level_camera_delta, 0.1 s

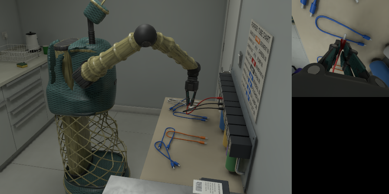R 292 745 1550, -6 98 -20, 94 -1 -33, 12. Base. Camera 1688, 0 41 91, 100 0 0

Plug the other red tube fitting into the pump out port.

R507461496504527497488 B500500500
